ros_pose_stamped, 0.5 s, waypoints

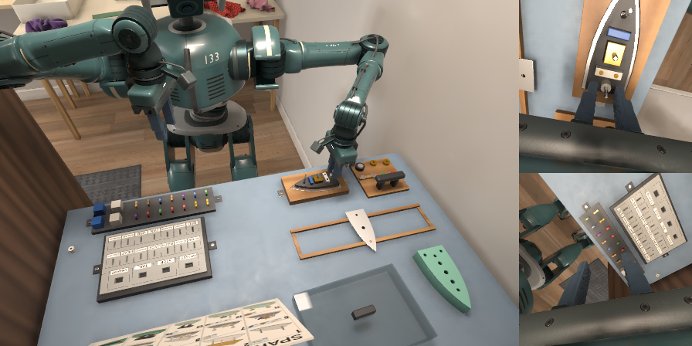R 360 -41 317, 0 1 -100, 97 -25 0, 44. L 303 396 63, 1 -1 -100, -99 -14 -1, 23. Base. Camera 896 115 743, -66 6 -74, 10 100 0
right_pose: {position: {x: 0.3602, y: -0.0409, z: 0.3170}, orientation: {x: -0.792, y: -0.611, z: -0.002, w: 0.002}}
right_gripper: {position: 0.0439}
left_pose: {position: {x: 0.3033, y: 0.3965, z: 0.0634}, orientation: {x: 0.755, y: -0.656, z: 0.005, w: 0.001}}
left_gripper: {position: 0.0226}
base: {forward: 0.0000, left: 0.0000, turn_left: 0.000}

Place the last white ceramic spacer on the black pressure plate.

right_pose: {position: {x: 0.3601, y: -0.0410, z: 0.3170}, orientation: {x: -0.792, y: -0.611, z: -0.002, w: 0.002}}
left_pose: {position: {x: 0.3296, y: 0.3837, z: 0.1947}, orientation: {x: 0.755, y: -0.656, z: 0.004, w: 0.002}}
base: {forward: -0.0001, left: 0.0003, turn_left: 0.000}
